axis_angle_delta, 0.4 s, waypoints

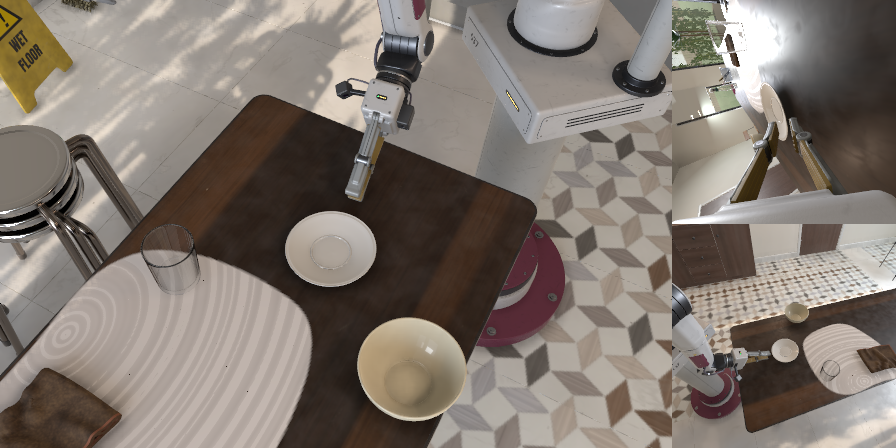R 464 204 46, 54 70 -47, -28 -37 -88, 21. Camera 692 875 913, -16 -57 -81, -96 27 0

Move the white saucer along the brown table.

position: 1.6 2.0 -1.6
